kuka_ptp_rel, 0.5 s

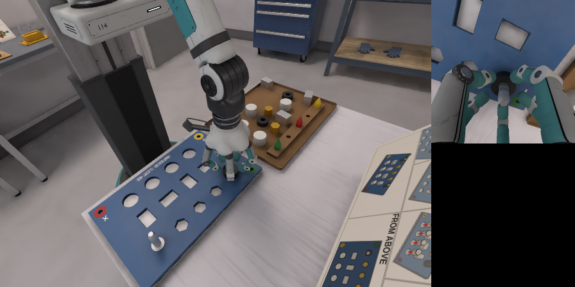R joints 6 57 90 0 32 -66, 630 -56 61, 1 0 -100, 50 87 0, 45, tips 0 -31 146, 29 -10 146, 18 25 147, -18 25 147, -29 -9 146. Torso joints 807. Camera 874 -326 513, -51 48 -71, 74 67 -8

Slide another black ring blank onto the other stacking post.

PTP_REL {A1 -4.01, A2 -6.36, A3 4.00, A4 -0.12, A5 2.64, A6 8.51}
GRIP(45.0)
SET_little({little_x -0.9, little_y 0.1, little_z -0.1})
